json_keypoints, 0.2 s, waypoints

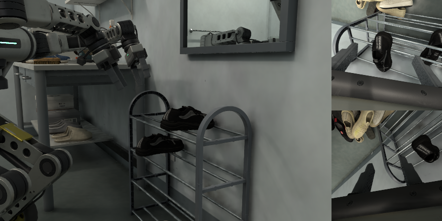R 487 66 696, 46 16 -88, -20 98 7, 52. L 494 251 703, 38 -12 -92, -55 77 -33, 110. Camera 908 -877 778, -27 95 -16, 96 28 0
{"right": {"points": [432.6, 46.7, 800.9, 494.7, 30.6, 693.3, 480.0, 100.7, 698.3]}, "left": {"points": [448.1, 265.9, 812.8, 458.2, 301.5, 681.5, 529.2, 201.3, 724.2]}}

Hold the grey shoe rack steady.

{"right": {"points": [463.8, 39.3, 778.5, 542.1, 31.4, 681.1, 523.0, 100.3, 686.5]}, "left": {"points": [459.9, 241.1, 808.2, 471.6, 292.3, 682.2, 546.7, 191.5, 715.3]}}
